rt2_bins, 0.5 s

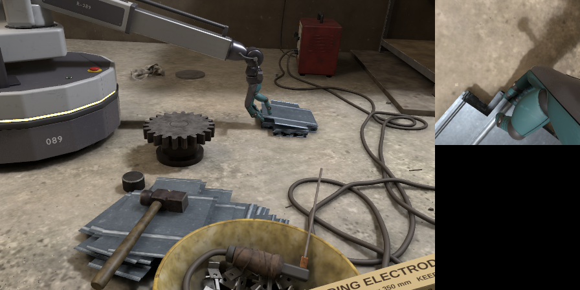R 751 -441 59, 53 -46 -71, -56 44 -70, 20, tips 16 30 121, 20 68 123, 3 63 123, -12 62 119, -28 67 108. Camera -172 -1395 558, 53 73 -43, 81 -58 2

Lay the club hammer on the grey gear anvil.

0 111 138 128 146 144 124 196 127 128 128 128 124 128 129 128 128 128 130 128 127 128 129
